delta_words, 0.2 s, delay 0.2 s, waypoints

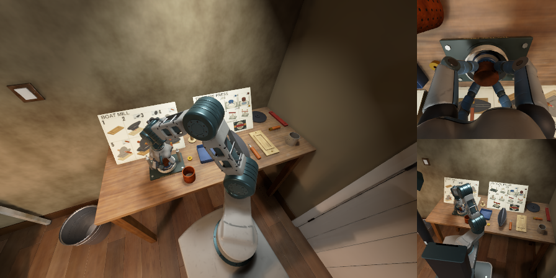R -248 649 465, -6 98 20, -88 -15 44, 49, tips 0 -35 157, 35 0 157, 0 33 158, -34 0 157. Base. Camera 715, 0 72 70, 100 0 0

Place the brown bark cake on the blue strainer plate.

R left 2 down 10 away 2 tipaway 0 close 15t500506498i489500497m500487496r512500495 B501500500
